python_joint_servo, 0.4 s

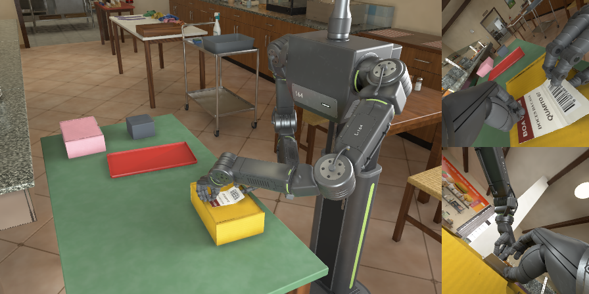R joints -16 12 -52 94 65 72 -70, 362 -59 108, 89 -21 -41, 39 -9 91, 22, tips 13 20 105, 20 54 105, 5 54 105, -8 34 55, -18 33 50. L joints 51 17 -77 81 -103 50 143, 455 -78 91, 0 -6 -100, 0 100 -6, 0, tips 11 -39 100, 20 -38 104, 3 -39 103, -11 -42 102, -23 -44 92. Torso joints 811. Base. Camera 965 786 796, -47 -75 -46, -84 54 0
right.servo_j([-0.276, 0.204, -0.909, 1.648, 1.137, 1.261, -1.222])
right.gripper.move(0.022)
right.move_thumb(0.013, 0.020, 0.105)
right.move_index(0.020, 0.054, 0.105)
right.move_middle(0.005, 0.054, 0.105)
right.move_ring(-0.008, 0.034, 0.055)
right.move_little(-0.018, 0.033, 0.050)
left.servo_j([0.895, 0.296, -1.349, 1.420, -1.798, 0.870, 2.489])
left.gripper.move(0.000)
left.move_thumb(0.011, -0.039, 0.100)
left.move_index(0.020, -0.038, 0.104)
left.move_middle(0.003, -0.039, 0.103)
left.move_ring(-0.011, -0.042, 0.102)
left.move_little(-0.023, -0.044, 0.092)
torso.move(0.811)
base.move(0.000, 0.000, 0.000)

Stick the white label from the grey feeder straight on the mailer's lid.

right.servo_j([-0.500, 0.414, -0.801, 1.930, 1.108, 1.091, -1.160])
right.gripper.move(0.049)
right.move_thumb(0.013, 0.005, 0.105)
right.move_index(0.020, 0.072, 0.105)
right.move_middle(0.005, 0.072, 0.105)
right.move_ring(-0.008, 0.033, 0.055)
right.move_little(-0.017, 0.033, 0.050)
left.servo_j([0.899, 0.294, -1.347, 1.410, -1.791, 0.875, 2.482])
left.move_thumb(0.010, -0.037, 0.101)
left.move_index(0.022, -0.043, 0.106)
left.move_middle(0.002, -0.044, 0.107)
left.move_little(-0.023, -0.045, 0.092)
